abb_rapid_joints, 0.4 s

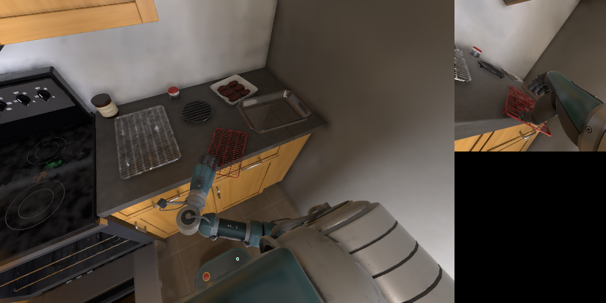R joints 2 15 -54 109 -75 -94 83, 448 -93 983, 60 -45 -66, 53 -40 75, 54, tips 15 13 124, 21 81 126, 4 81 125, -12 82 121, -27 85 110. Torso joints 841. Base. Head -25 55. Camera 117 -33 1551, 52 -24 -82, -42 -91 0
MoveAbsJ [2.3,15.3,-54.1,109.2,-75.2,-93.7,82.7], vmax, fine, tool0;
g_MoveTo 53.6;
Set_thumb [15.3,12.6,124.4];
Set_index [20.6,81.2,125.8];
Set_middle [4.3,81.0,125.4];
Set_ring [-12.4,82.2,121.4];
Set_little [-27.0,84.7,109.6];
Set_torso [840.8];
Set_base [0.0,0.0,0.0];
Set_head [-25.0,55.0];

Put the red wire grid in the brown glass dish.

MoveAbsJ [-2.7,15.0,-57.2,92.2,-99.7,-99.6,100.4], vmax, fine, tool0;
g_MoveTo 53.8;
Set_thumb [15.4,11.7,124.5];
Set_index [20.6,81.3,125.9];
Set_middle [4.3,80.6,125.0];
Set_ring [-12.4,82.1,121.4];
Set_little [-27.1,85.1,109.5];
Set_base [-0.1,0.0,0.0];
Set_head [-25.0,54.9];
